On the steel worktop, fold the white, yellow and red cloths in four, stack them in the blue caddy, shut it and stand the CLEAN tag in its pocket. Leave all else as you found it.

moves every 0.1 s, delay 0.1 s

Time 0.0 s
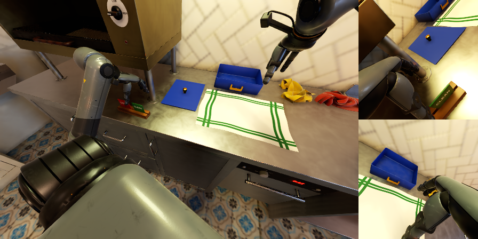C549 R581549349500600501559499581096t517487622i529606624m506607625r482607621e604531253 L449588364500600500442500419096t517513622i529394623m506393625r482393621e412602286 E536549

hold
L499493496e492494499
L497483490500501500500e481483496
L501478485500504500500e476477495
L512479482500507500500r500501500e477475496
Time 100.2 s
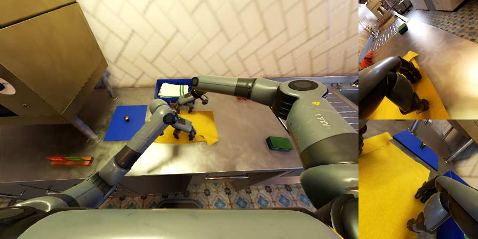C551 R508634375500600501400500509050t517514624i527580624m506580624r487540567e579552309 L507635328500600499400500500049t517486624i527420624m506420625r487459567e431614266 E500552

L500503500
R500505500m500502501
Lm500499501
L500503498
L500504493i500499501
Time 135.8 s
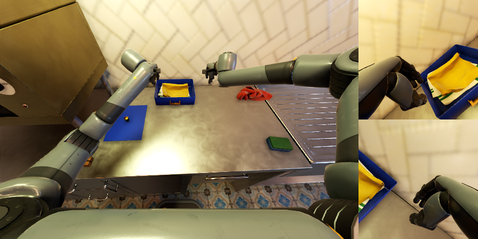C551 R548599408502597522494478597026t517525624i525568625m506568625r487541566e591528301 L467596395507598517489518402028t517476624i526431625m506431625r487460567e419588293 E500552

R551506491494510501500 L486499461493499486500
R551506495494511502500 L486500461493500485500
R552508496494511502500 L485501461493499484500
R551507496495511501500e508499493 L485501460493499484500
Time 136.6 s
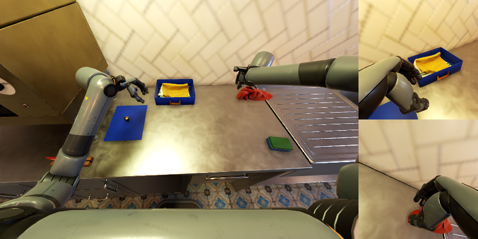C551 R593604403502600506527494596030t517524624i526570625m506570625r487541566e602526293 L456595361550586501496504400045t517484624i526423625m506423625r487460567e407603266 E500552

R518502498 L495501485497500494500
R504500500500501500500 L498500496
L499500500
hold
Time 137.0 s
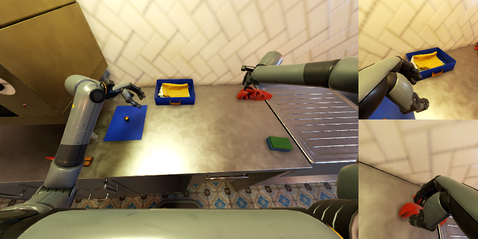C551 R601605402501600504532496595030t517524624i526570625m506570625r487541566e603528292 L454595354557582498497500400045t517484624i526423625m506423625r487460567e406606258 E500552

R500502501500504500500t500502500i500498500m500498500
R500505504501511501500
R500507506502517502500e490504510
R501508507502518503500e489505511
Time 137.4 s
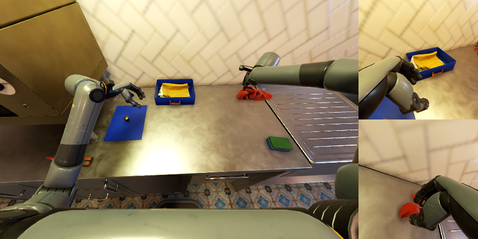C551 R601607403500600505543496590027t517525624i525568625m506569625r487541566e602529293 L454595354557582498497500400045t517484624i526423625m506423625r487460567e406606258 E500552

R501507508502518502500e488507511
R501508507502518502500e488509511
R501508506502518502500e487509511
R501507506502518503500
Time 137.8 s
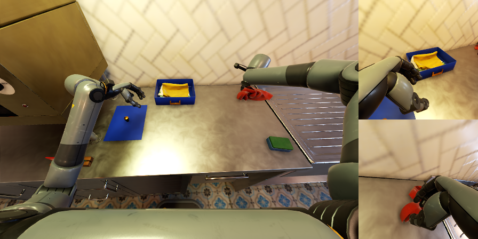C551 R601611407497600508569496572026t517525624i525568625m506568625r487541566e596532299 L454595354557582498497500400045t517484624i526423625m506423625r487460567e406606258 E500552

R501507507502518502500
R501508507502518502500
R500508506502518502500
R501508506502519502500
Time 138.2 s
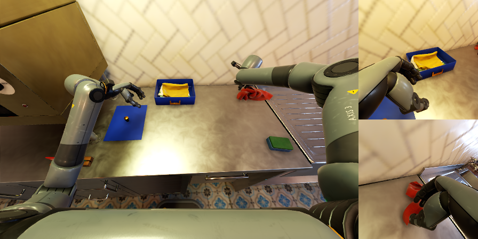C551 R602613410495599512584498554026t517525624i525568625m506568625r487541566e591537303 L454595354557582498497500400045t517484624i526423625m506423625r487460567e406606258 E500552

R501507507502519502500
R501507507502518502500
R500506505502513502500
R499503502501506501500
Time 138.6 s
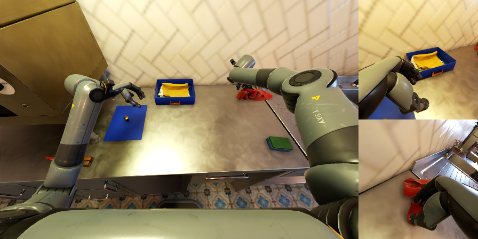C551 R602617413495599516596500529026t517525624i525568625m506568625r487541566e581545308 L454595354557582498497500400045t517484624i526423625m506423625r487460567e406606258 E500552

hold
hold
hold
R500510499
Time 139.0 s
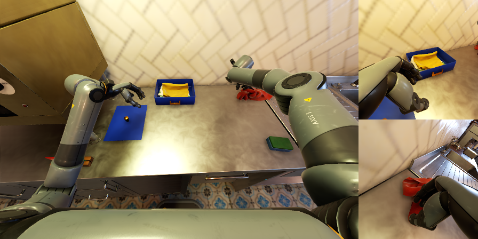C551 R602617413495599516597501526026t517525624i525568625m506568625r487541566e578548309 L454595354557582498497500400045t517484624i526423625m506423625r487460567e406606258 E500552

R500520498
R500522498
R501519498
R500517499
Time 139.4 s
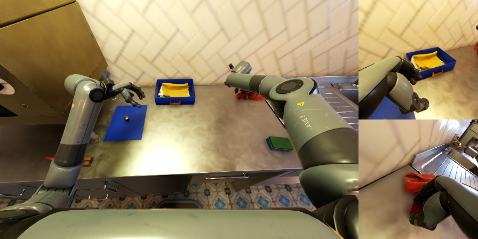C551 R602625412495599516597501526026t517525624i525568625m506568625r487541566e577552309 L454595354557582498497500400045t517484624i526423625m506423625r487460567e406606258 E500552

R500516499
R499515499
R500514500
R500509500
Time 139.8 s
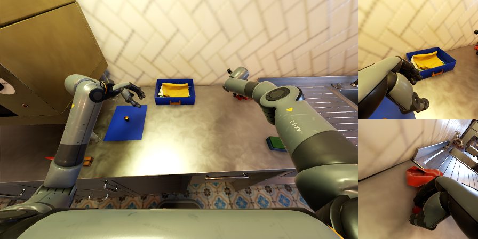C551 R602632412495599516597500526026t517525624i525568625m506568625r487541566e574558309 L454595354557582498497500400045t517484624i526423625m506423625r487460567e406606258 E500552

hold
R500504500
R500504500t500502500i500496500m500498501
Rt500505500i499494500m500496501
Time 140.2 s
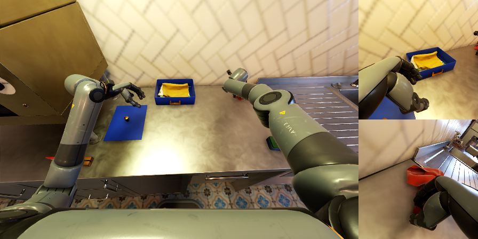C551 R603633412496598517597500526025t517526624i525568625m506566624r487541566e571562309 L454595354557582498497500400045t517484624i526423625m506423625r487460567e406606258 E500552

Ri499494500
Rt500505500i499494500m500496501
Rt500504500i499494500m500496501
Rt500504500i499494499m500496500
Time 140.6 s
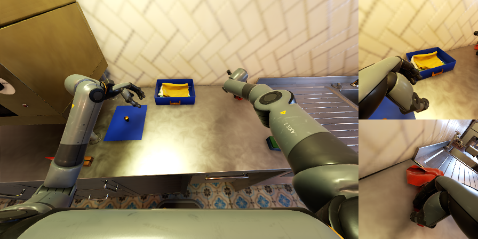C551 R603633412496599517597500526011t517532624i525559625m506560624r487541566e572562309 L454595354557582498497500400045t517484624i526423625m506423625r487460567e406606258 E500552

Rt500505500i499493499m500495500
Rt500505500i499494500m500495500
Rt500505500
Rt500506500i500495500m500496501
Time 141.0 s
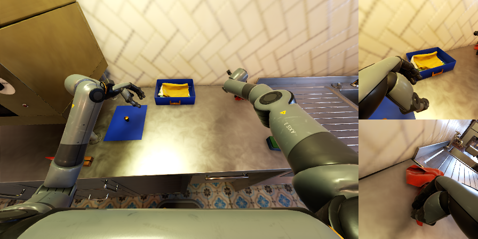C551 R603633412496599517597500526002t517536624i524553625m506555624r487541566e572562309 L454595354557582498497500400045t517484624i526423625m506423625r487460567e406606258 E500552

Rt500506500i500495499m500496501
Rt500507500m500496501
Rt500509499m500495500
Rt501511496i500495498m500496498
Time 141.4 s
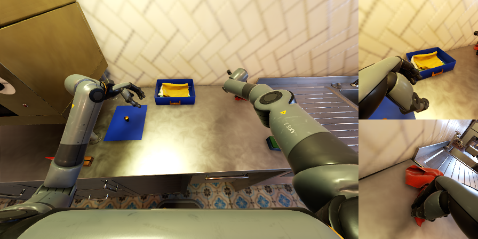C551 R603632412496598517597500526000t517538625i524550625m506551625r487541566e572562309 L454595355557582498497500400045t517484624i526423625m506423625r487460567e406606258 E500552

Rt503524491i499489496m500490495r500500498
Rt504534484i499483492m500485491r500500497
Rt505535483i499482492m500484491
Rr500500497
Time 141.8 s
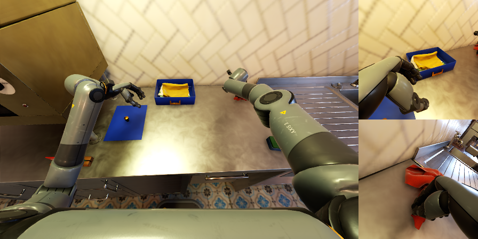C551 R602633412495598517597500526000t516542624i524550625m506549624r487541564e572562309 L454595354557582498497500400045t517484624i526423625m506423625r487460567e406606258 E500552

Rm500487492r500500497
hold
Rr500500497
hold
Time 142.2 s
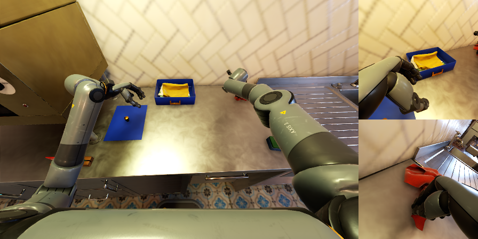C551 R602633412495598517597500526000t517542624i524550625m506548624r487541561e572562309 L454595354557582498497500400045t517484624i526423625m506423625r487460567e406606258 E500552

R500501500r500501497
R500489500e511481501
R500475500r500501498e518467501
R502466500r500501499
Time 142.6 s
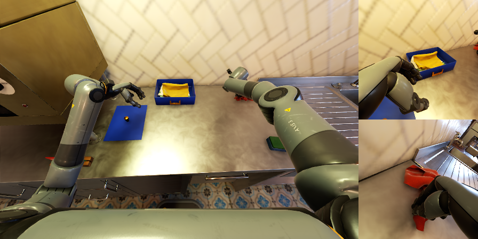C551 R602629412495599517597500526000t517542624i524550625m506548624r487542558e573558309 L454595354557582498497500400045t517484624i526423625m506423625r487460567e406606258 E500552

R500468499r500501499
R500480499
hold
hold
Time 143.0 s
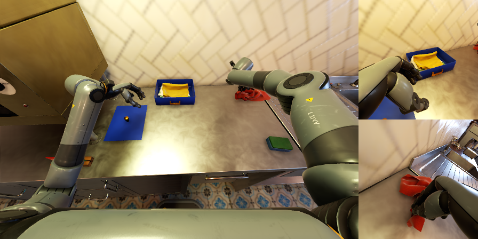C551 R602619412495598517597500526000t517542624i524550625m506548624r486543557e579547309 L454595354557582498497500400045t517484624i526423625m506423625r487460567e406606258 E500552

hold
hold
hold
R499497499
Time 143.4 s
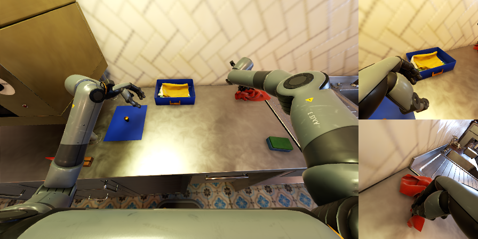C551 R602619412495599516597500526000t517542624i524550625m506548624r486543557e579547309 L454595354557582498497500400045t517484624i526423625m506423625r487460567e406606258 E500552

R499495499
R499491498
R498487497
R496481496
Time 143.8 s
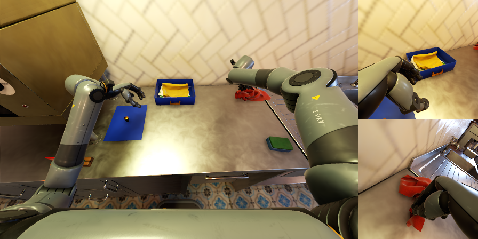C551 R602616411495599516597500526000t517542624i524550625m506548624r486543557e581545308 L454595354557582498497500400045t517484624i526423625m506423625r487460567e406606258 E500552

R495478494
R493473493e508475495
R490469492499499500500
R487464490498498500500
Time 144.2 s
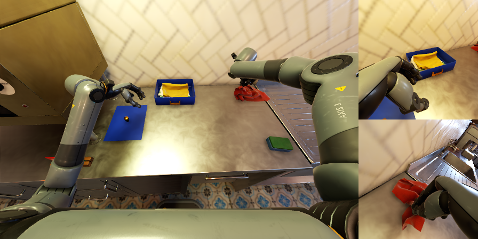C551 R599606409495598517596500526000t517542624i524550625m506548624r486543557e585536306 L454595354557582498496500400045t517484624i526423625m506423625r487460567e406606258 E500552

R484461488498498500500
R481459486497498500500
R478459485497497500500e504473489
R475459485496496501500e501473489
